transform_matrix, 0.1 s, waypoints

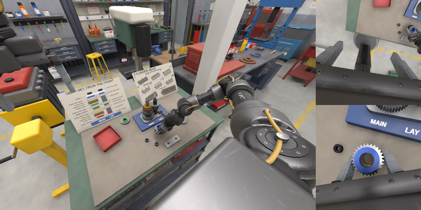R 492 -318 68, 44 22 -87, 45 -89 0, 60. L 454 55 555, 0 0 -100, 0 -100 0, 110. Base. Head -35 43. Camera 118 -49 724, 60 -42 -68, -57 -82 0
right matrix: 0.775 0.449 0.444 0.492 0.391 -0.894 0.221 -0.318 0.496 0.002 -0.868 0.068; gripper: 0.060
left matrix: 1.000 0.000 0.000 0.454 0.000 -1.000 0.001 0.055 0.000 -0.001 -1.000 0.555; gripper: 0.110
base: 0.000 0.000 0.000
head: -0.610 0.749

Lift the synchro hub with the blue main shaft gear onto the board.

right matrix: 0.770 0.455 0.447 0.491 0.395 -0.890 0.227 -0.318 0.502 0.002 -0.865 0.041; gripper: 0.050
left matrix: 1.000 0.000 0.000 0.454 0.000 -1.000 0.000 0.055 0.000 0.000 -1.000 0.555
base: 0.001 0.000 0.000
head: -0.604 0.746
